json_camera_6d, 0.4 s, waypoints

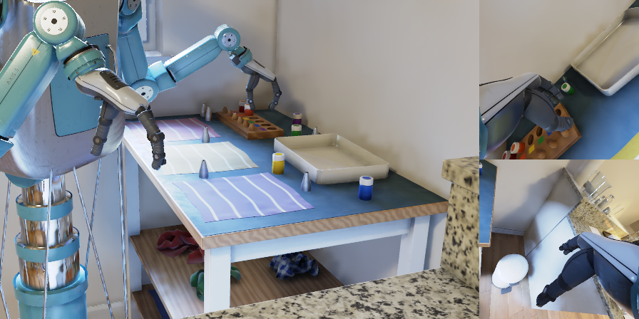R -179 -9 969, -2 95 31, 92 14 -37, 96, tips 15 -12 123, 21 106 124, 4 106 125. L 67 -160 1780, -1 95 30, -96 7 -28, 44, tips 15 -17 124, 21 -76 126, 4 -77 125. Base. Camera 508, 2 -95 -31
{"right": {"position": [-0.179, -0.009, 0.969], "rotation": [0.398, -0.272, 0.876, 0.917, 0.142, -0.373], "gripper": 0.096, "thumb": [0.015, -0.012, 0.123], "index": [0.021, 0.106, 0.124], "middle": [0.004, 0.106, 0.125]}, "left": {"position": [0.067, -0.160, 1.780], "rotation": [0.286, 0.290, -0.913, -0.958, 0.072, -0.278], "gripper": 0.044, "thumb": [0.015, -0.017, 0.124], "index": [0.021, -0.076, 0.126], "middle": [0.004, -0.077, 0.125]}, "base": [0.000, 0.000, 0.000]}

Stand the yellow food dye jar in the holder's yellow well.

{"right": {"position": [-0.179, -0.009, 0.969], "rotation": [0.398, -0.273, 0.876, 0.917, 0.142, -0.373], "gripper": 0.096, "thumb": [0.015, -0.012, 0.123], "index": [0.021, 0.106, 0.124], "middle": [0.004, 0.106, 0.125]}, "left": {"position": [0.088, -0.109, 1.630], "rotation": [0.103, 0.302, -0.948, -0.994, 0.007, -0.106], "gripper": 0.045, "thumb": [0.015, -0.016, 0.124], "index": [0.021, -0.077, 0.126], "middle": [0.004, -0.078, 0.125]}, "base": [0.000, 0.000, 0.000]}
